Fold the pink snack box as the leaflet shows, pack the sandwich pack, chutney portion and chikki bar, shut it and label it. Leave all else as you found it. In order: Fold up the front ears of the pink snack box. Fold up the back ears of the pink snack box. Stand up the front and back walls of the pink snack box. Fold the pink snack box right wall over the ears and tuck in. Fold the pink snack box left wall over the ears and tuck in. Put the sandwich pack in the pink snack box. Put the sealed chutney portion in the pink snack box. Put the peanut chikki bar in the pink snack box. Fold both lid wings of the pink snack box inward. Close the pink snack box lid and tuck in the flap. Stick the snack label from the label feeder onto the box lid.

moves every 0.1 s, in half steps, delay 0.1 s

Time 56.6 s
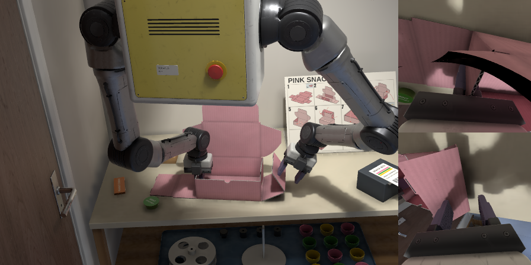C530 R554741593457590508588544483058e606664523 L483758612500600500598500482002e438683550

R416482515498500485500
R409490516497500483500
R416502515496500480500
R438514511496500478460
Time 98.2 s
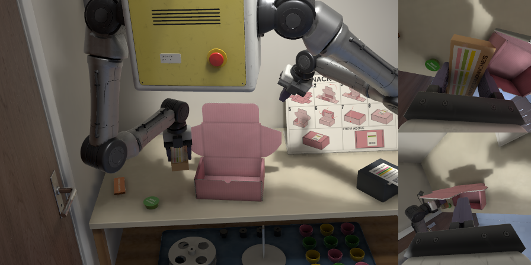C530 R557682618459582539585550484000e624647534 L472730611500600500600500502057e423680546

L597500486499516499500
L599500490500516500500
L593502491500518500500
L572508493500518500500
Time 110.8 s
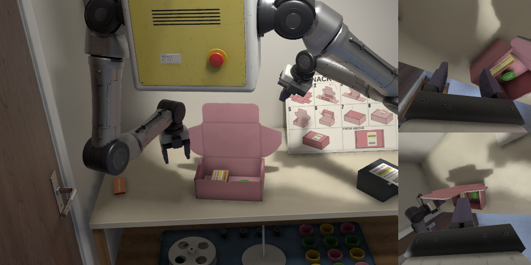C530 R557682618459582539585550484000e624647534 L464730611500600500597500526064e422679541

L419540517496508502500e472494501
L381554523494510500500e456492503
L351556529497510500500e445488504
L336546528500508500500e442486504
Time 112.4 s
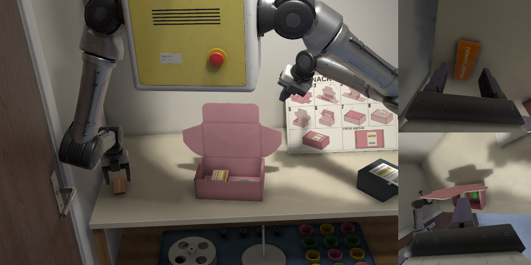C530 R557682618459582539585550484000e624647534 L409757620500600500599500514064e405676546

L497526500
L499510501
hold
hold
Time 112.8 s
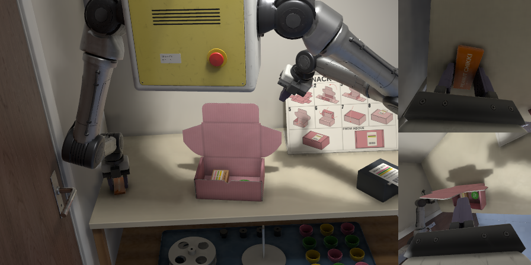C530 R557682618459582539585550484000e624647534 L409760620500600500599500514039e406676548

L500500500
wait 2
L500474500
L500444500
L500418500500502500500
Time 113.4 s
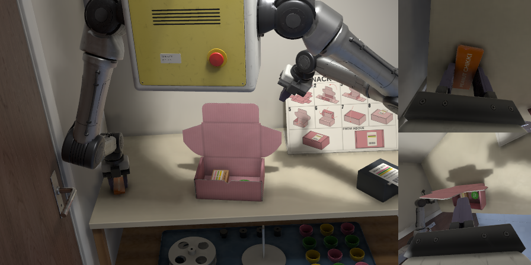C530 R557682618459582539585550484000e624647534 L409757620500600500599500514039e404675546

L506404500500504500500
L528404496500506500500
L551414492499508501500
L577442487499508501500
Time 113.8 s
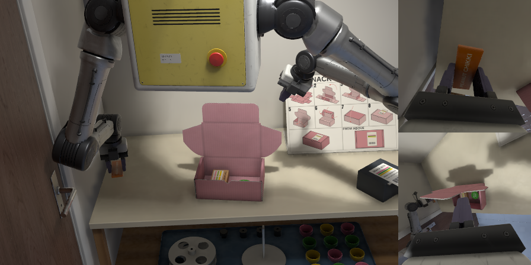C530 R557682618458582539585550484000e624647534 L413737620500600500599500511039e401673540

L597468483500508500500
L607486482499508499500
L608492483499510499500
L607494484500510500500
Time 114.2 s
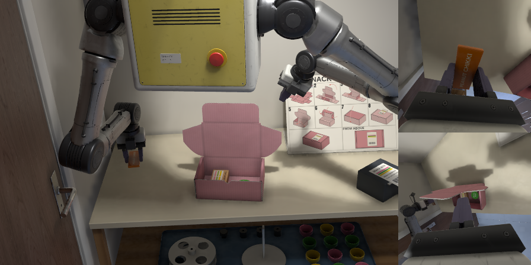C530 R557682618459582539585550484000e624647534 L433731616499600500600501505039e411675539

L607496482500508500500
L608496483501508499500
L607496484501510499500
L605500483500510500500
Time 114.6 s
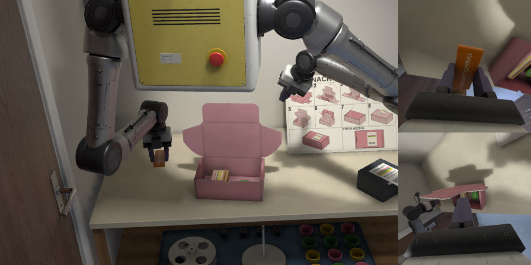C530 R557682618459582539585550484000e624647534 L456730613499600501600501498039e423678539

L605502483499508499500
L607502484499508499500
L606504486500510500500
L606508489500510500500
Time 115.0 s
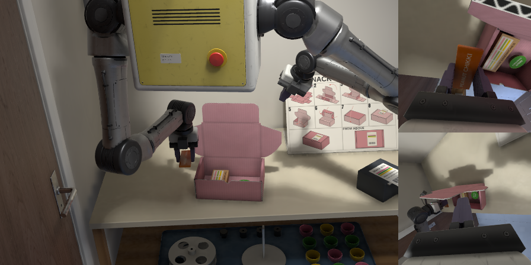C530 R557682618459582539585550484000e624647534 L478730609500600500600500491039e436680541

L601510487500508500500
L580512490500508500500
L553514492501508499500
L522510496
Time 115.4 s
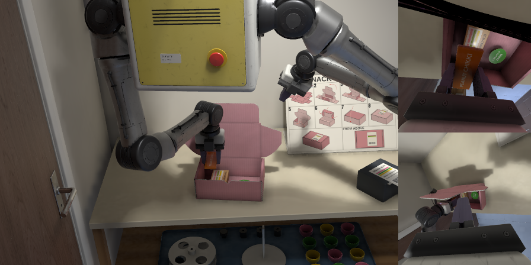C530 R557682618459582539585550484000e624647534 L498732607499600500599501485039e447680544

L507504498499502499500
hold
hold
hold
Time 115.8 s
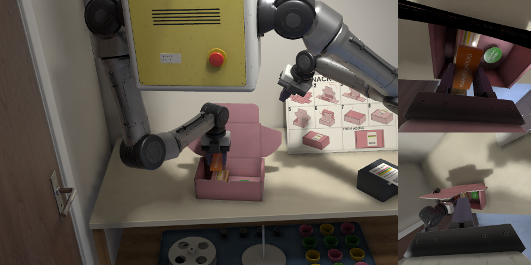C530 R557682618459582539585550484000e624647534 L500733606500600500599500483039e447680544

hold
hold
L502520510
L502544518
L501568517
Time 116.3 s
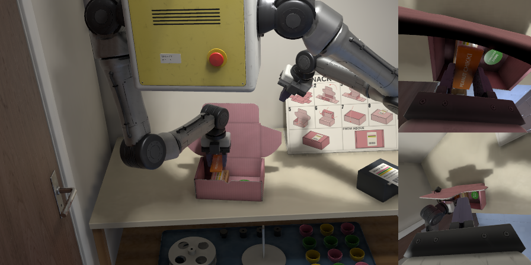C530 R557682618459582539585550484000e624647534 L500738608500600500599500483039e448680547

L499580507500502500500
L499568499
L501542499501502499513
L500518500
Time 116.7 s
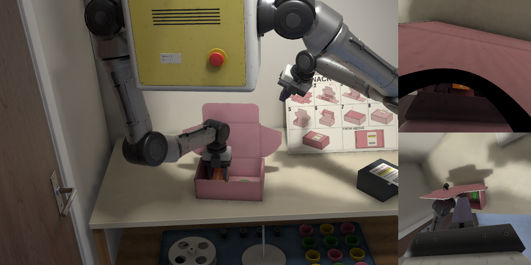C530 R557682618459582539585550484000e624647534 L500752609500600500598500482039e448681551

L500506500
hold
hold
hold
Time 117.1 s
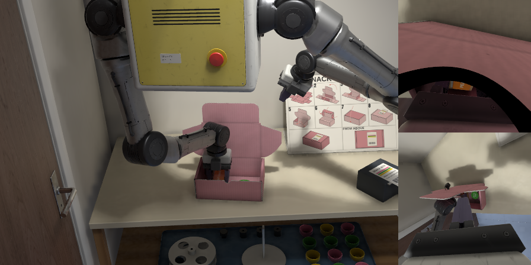C530 R557682618459582539585550484000e624647534 L500753609500600500598500482052e448681551

hold
hold
R479500502 L498478496
R452500505 L498454493501500501500
R427500509 L495434493507500501500
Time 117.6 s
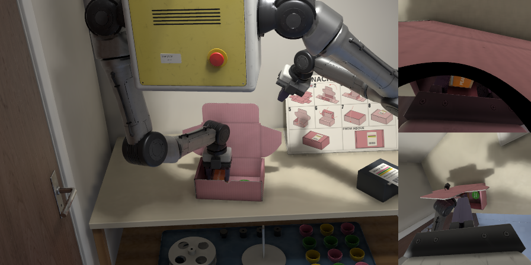C530 R552682619458582539585550484000e621651536 L500748608500600501598500482052e448681549

R417500510 L493426490513500498476
R410498512 L475430485518500495500
R408500511 L455446481521500495500
R407500509 L435474478522500496500
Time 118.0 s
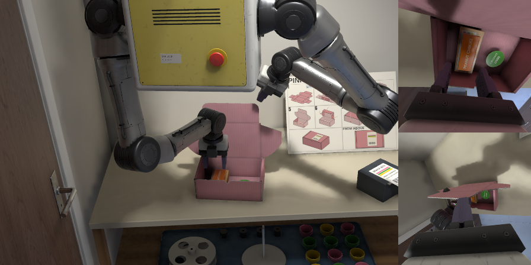C530 R534682621458582539585550484000e607664545 L495734606503599513598500482044e440679538

R413500509 L428500480522500496500
R427500509 L436510484522500496500e425482461
R448500506 L453510489521500498500e441484470
R476500505 L479506494513500498500
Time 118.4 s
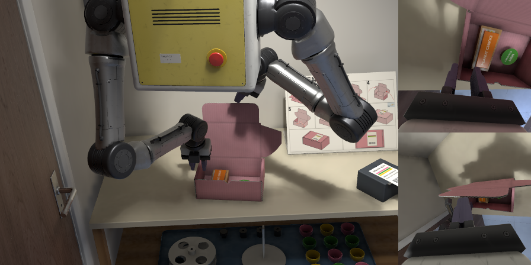C530 R518682623459582539585550484000e593672552 L482734602505596529598500482028e426675530

R494500500
hold
L500500500
hold
hold
